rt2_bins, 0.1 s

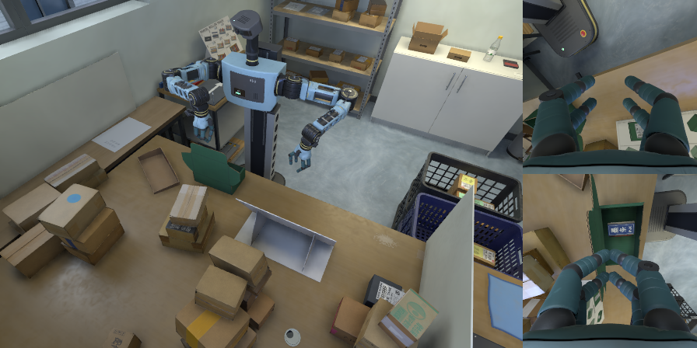R 492 -42 313, -2 0 -100, -100 9 2, 0, tips 19 -6 132, 19 6 132, -19 5 131, -19 -8 131. L 328 376 159, 0 -18 -98, 49 86 -16, 39, tips 18 27 131, 19 -28 131, -19 -28 131, -19 28 131. Base. Camera 1391 591 1186, -65 -25 -72, -39 92 3

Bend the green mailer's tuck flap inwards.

0 129 129 124 128 128 128 255 128 128 128 128 128 128 128 128 128 128 128 128 128 128 128 128 128 128 165 128 128 128 128 128 128 128 128 128 128 128 128 128 128 128
